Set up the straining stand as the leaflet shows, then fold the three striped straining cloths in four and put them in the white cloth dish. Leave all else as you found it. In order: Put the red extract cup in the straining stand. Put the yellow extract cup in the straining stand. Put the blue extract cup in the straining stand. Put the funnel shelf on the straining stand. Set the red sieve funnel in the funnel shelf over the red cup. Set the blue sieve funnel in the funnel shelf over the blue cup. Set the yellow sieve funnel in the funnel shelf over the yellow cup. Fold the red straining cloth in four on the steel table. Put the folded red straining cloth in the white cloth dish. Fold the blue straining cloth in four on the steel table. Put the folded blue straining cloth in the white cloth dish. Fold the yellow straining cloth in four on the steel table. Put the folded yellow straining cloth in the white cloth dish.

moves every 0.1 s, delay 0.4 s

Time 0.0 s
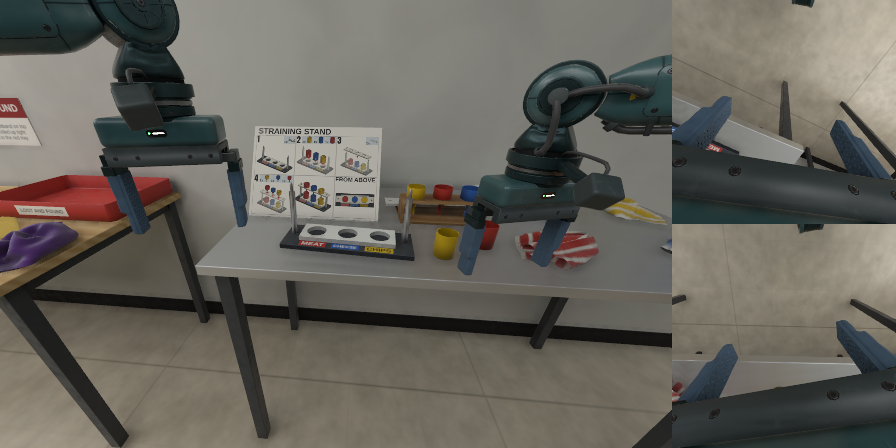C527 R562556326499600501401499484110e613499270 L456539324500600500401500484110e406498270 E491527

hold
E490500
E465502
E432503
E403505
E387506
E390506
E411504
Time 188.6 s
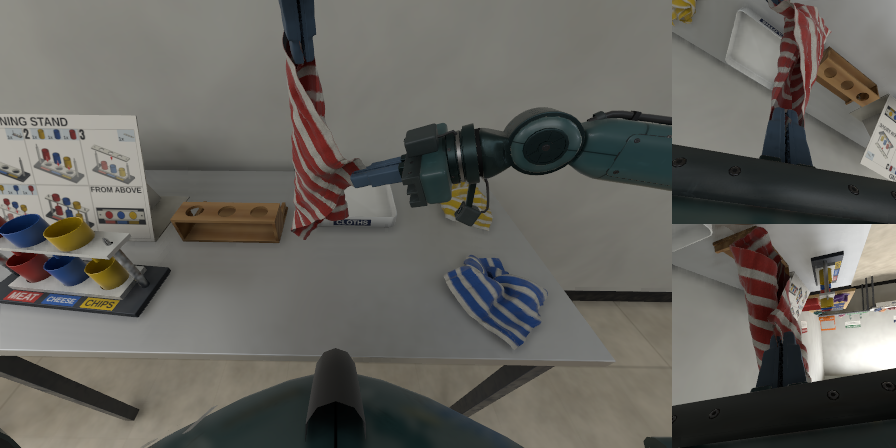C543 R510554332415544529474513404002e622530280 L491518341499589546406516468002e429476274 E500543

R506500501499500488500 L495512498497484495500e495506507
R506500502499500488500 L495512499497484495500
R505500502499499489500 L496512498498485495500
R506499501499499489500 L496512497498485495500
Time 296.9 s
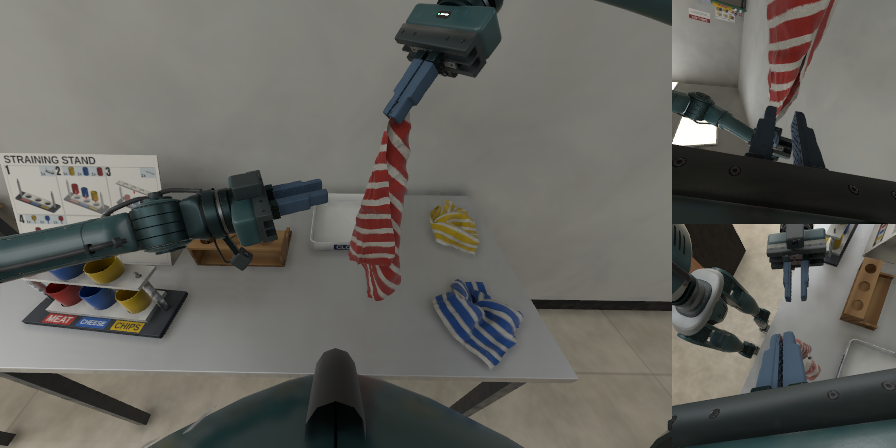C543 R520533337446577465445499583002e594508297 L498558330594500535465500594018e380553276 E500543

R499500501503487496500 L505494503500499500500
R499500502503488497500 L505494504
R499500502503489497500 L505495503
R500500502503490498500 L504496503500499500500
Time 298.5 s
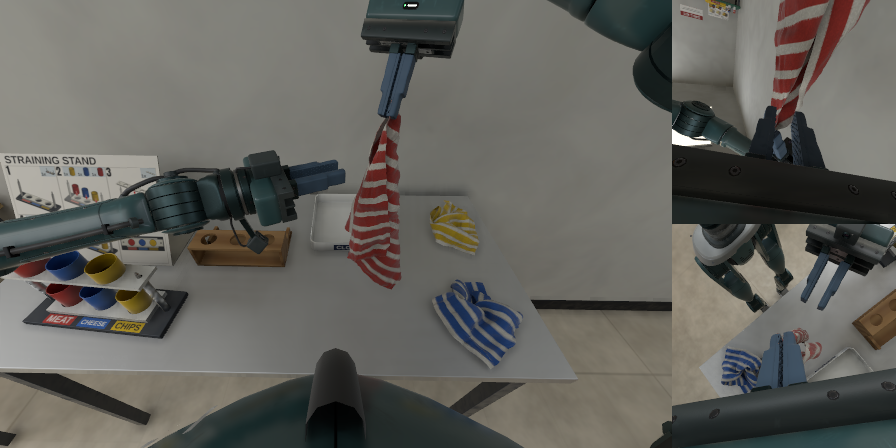C543 R519533339477587456412501547002e573507304 L504552334592500538462500592018e385553282 E500543

hold
hold
hold
hold
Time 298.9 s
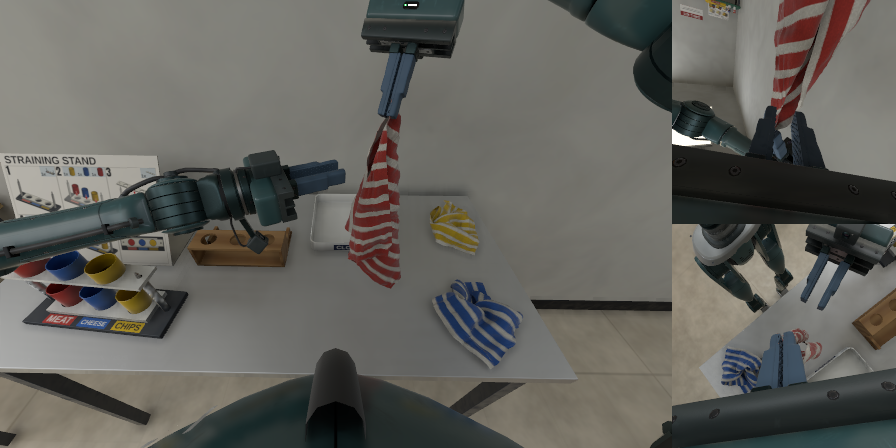C543 R519533339477587456412501547002e573507304 L504552334592500538462500592018e385553282 E500543

hold
hold
hold
hold
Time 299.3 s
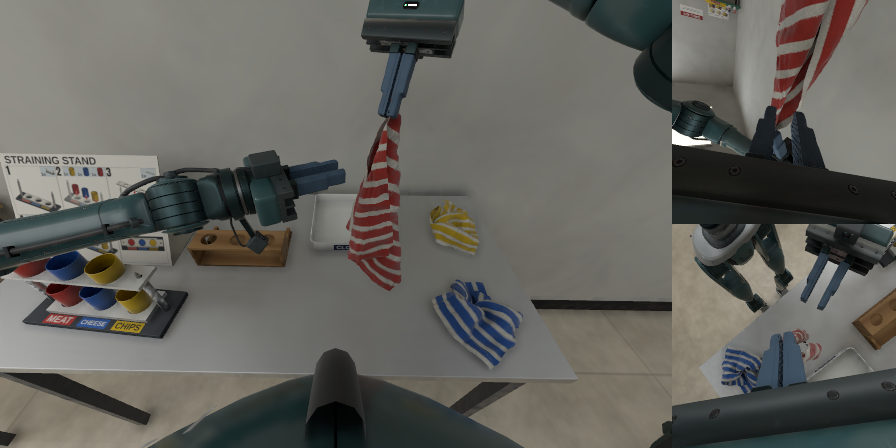C543 R520533339477587456412501547002e573507304 L504552334592500538462500592018e385553282 E500543

hold
hold
hold
L502499503500498500500
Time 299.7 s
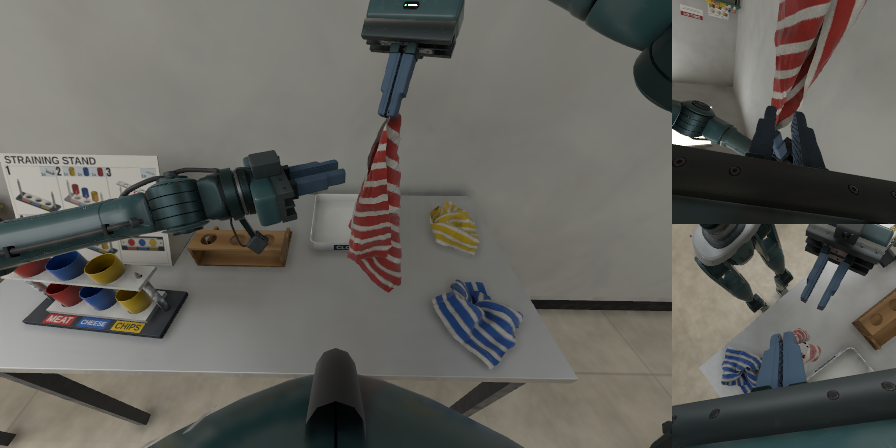C543 R520533339477587456412501547002e573507304 L504552334592500538462500592018e385553282 E500543

L504498506500497500500
L506497509500496500500
L508495513500495500504
L510494517500493500500
L512494519500492500500
L516496518500495500500
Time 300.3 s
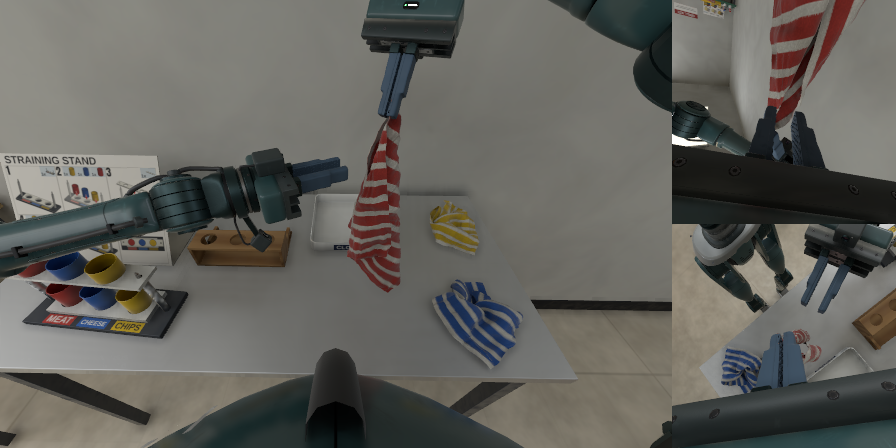C543 R520533339477587456412501547002e573507304 L505551336591500541459500591018e386555283 E500543

L518498515500498500500
L517500511500499500500
L515500509
L513500508
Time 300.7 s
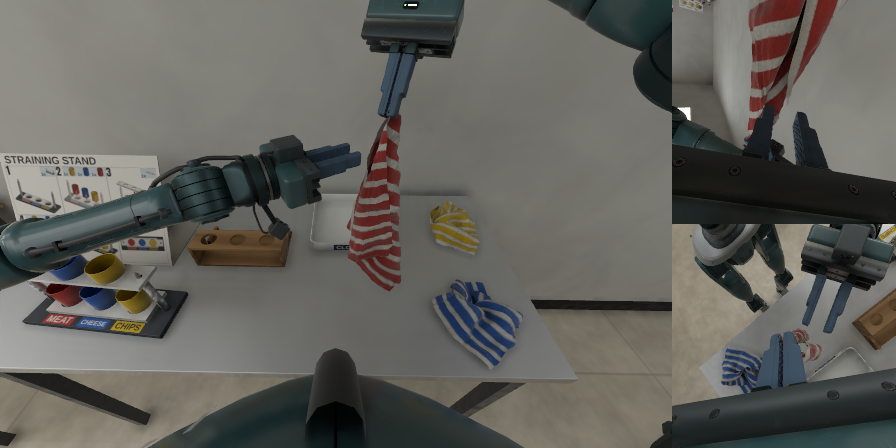C543 R519533339477587456412501547002e573507304 L510549343587500550450500587022e392560288 E500543

L511500506
L508500504
L505500503
hold
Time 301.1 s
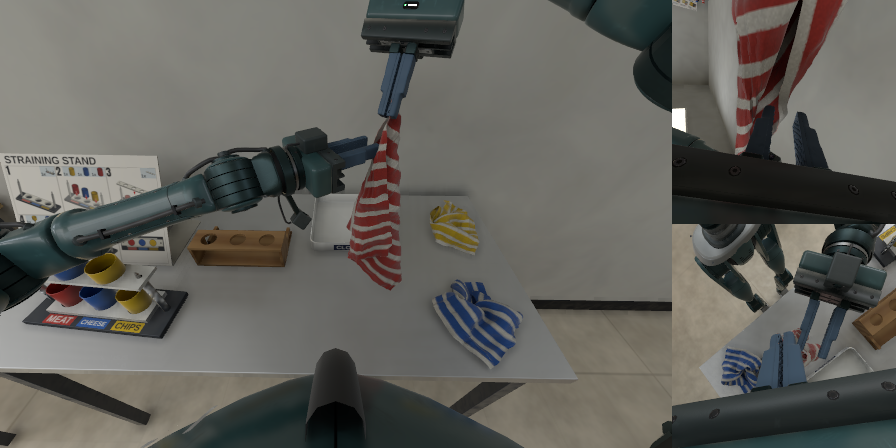C543 R519533339477587456412501547002e573507304 L517549348586500551449500586022e400562295 E500543

L501499500
hold
L500500500
hold
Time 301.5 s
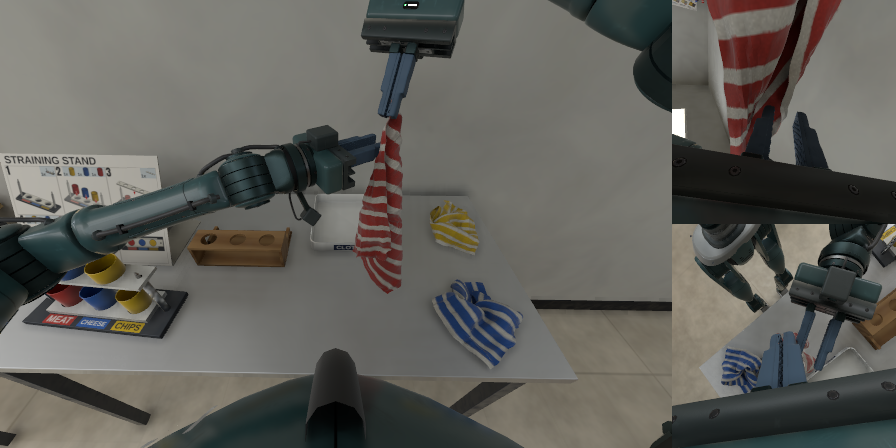C543 R519533339477587456412501547002e573507304 L521549350586500551449500586022e404562297 E500543

hold
hold
hold
hold
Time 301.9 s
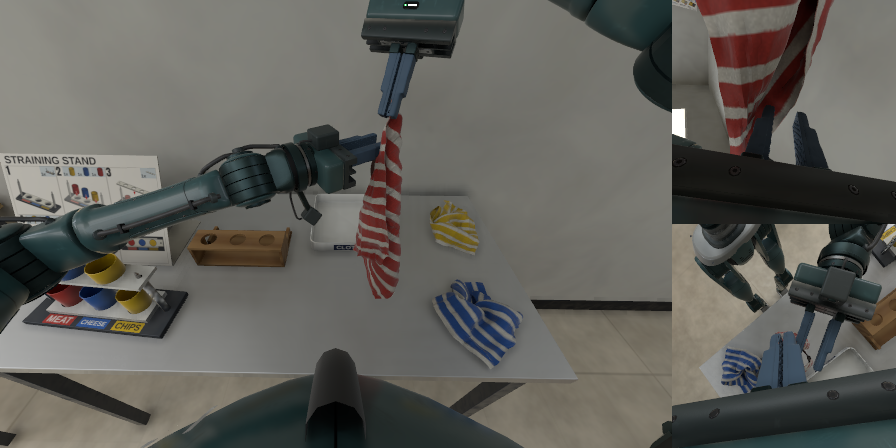C543 R519533339477587456412501547002e573507304 L521549350586500551449500586022e404562297 E500543

hold
hold
hold
hold
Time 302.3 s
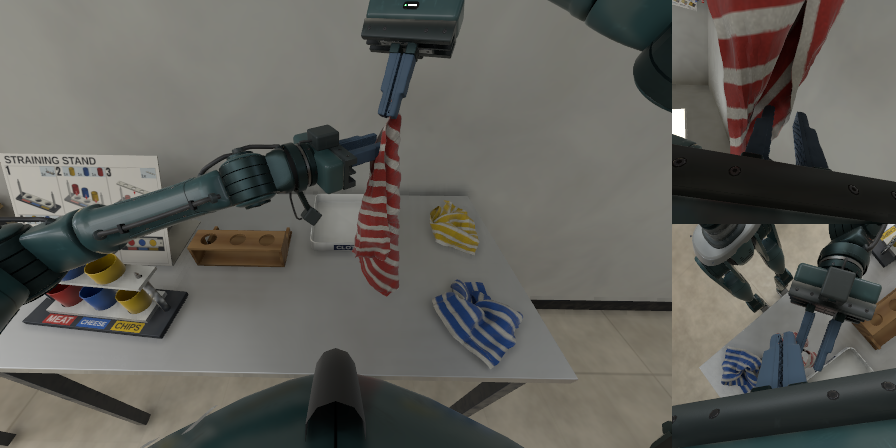C543 R520533339477587456412501547002e573507304 L521549350586500551449500586022e404562297 E500543

hold
hold
hold
hold
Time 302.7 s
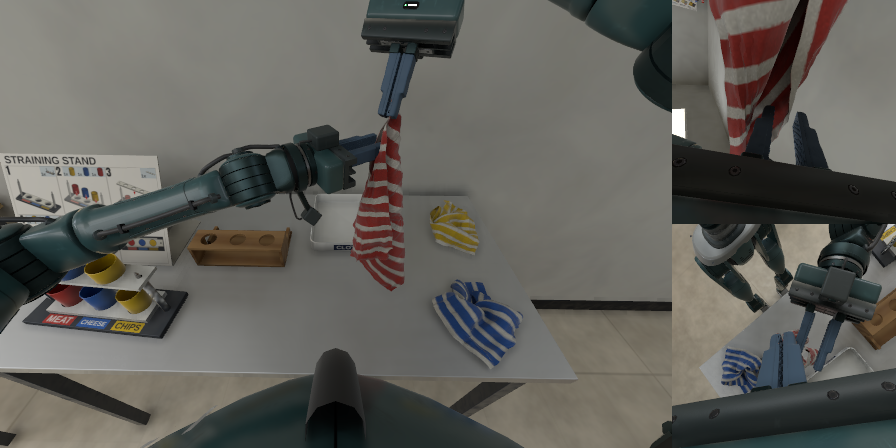C543 R520533339477587456412501547002e573507304 L521549350586500551449500586022e404562297 E500543

hold
hold
hold
L502500501500500500497
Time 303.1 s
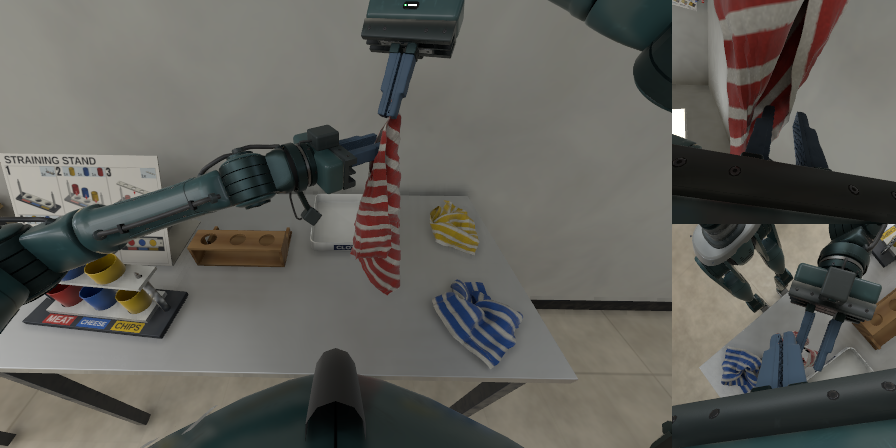C543 R520533339477587456412501547002e573507304 L521549350586500551449500586022e404562297 E500543

L503500502
L503500502500500500497
L502500501
L501500501500500500497
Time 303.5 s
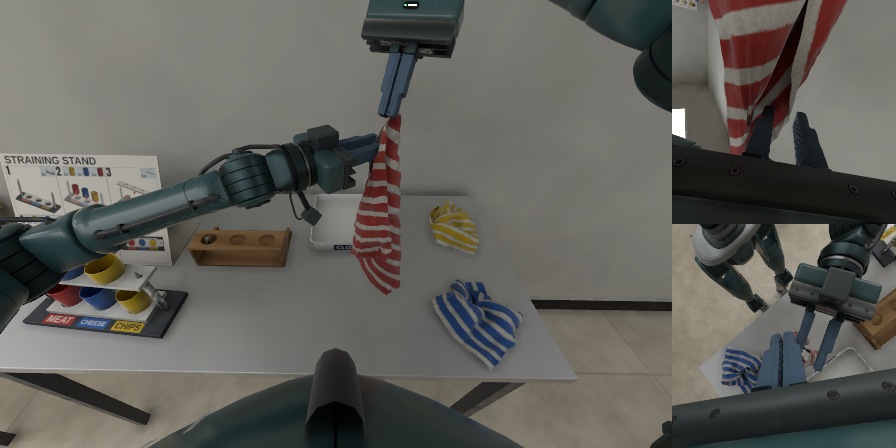C543 R520533339477587456412501547002e573507304 L521549350586500551449500586022e404562297 E500543

hold
L500500500500500500497
hold
L500500500500500500497
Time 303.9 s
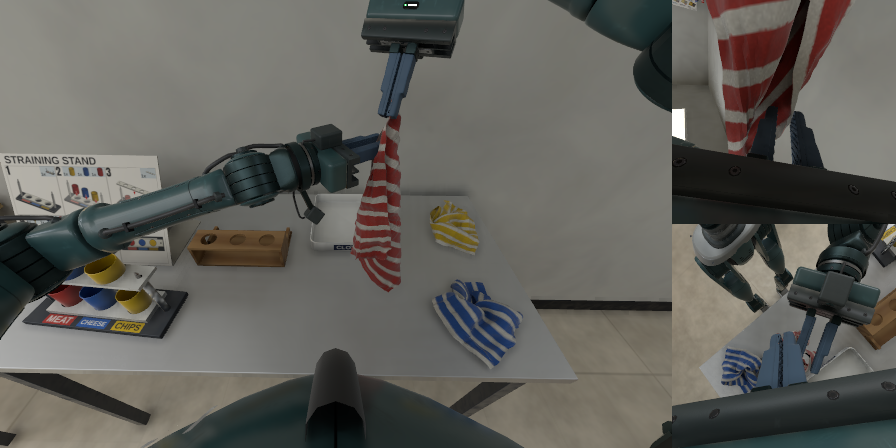C543 R519533339477587456412501547002e573507304 L522549351586500551449500586013e405562298 E500543

hold
L500500500500500500497
hold
hold
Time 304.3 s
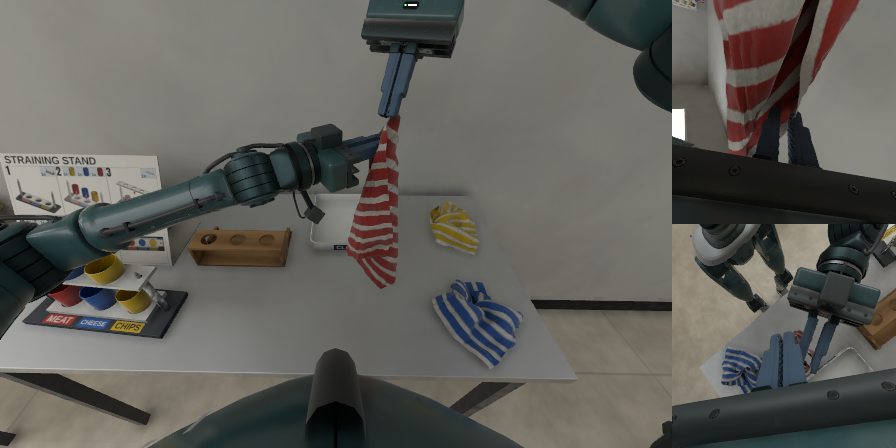C543 R519533339477587456412501547002e573507304 L522549351586500551449500586006e405562298 E500543

hold
hold
L500500500500500500509
hold
